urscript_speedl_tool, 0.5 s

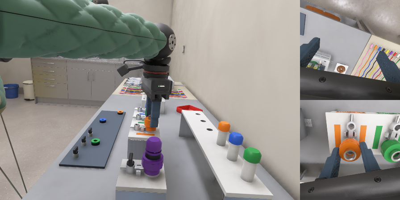R 18 186 479, 0 100 0, -26 0 97, 38. L -303 -33 1168, 0 100 0, -13 0 99, 110. Base. Camera 335, 2 26 96, 100 -7 0

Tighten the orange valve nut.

speedl(in_tool([0.000, -0.001, 0.000, 0.01, 0.00, 1.92]), a=5) # right
rq_move(190) # right
speedl(in_tool([0.000, 0.000, 0.000, 0.00, 0.00, 0.00]), a=5) # left
rq_move(0) # left
set_base([0.000, 0.000, 0.000])
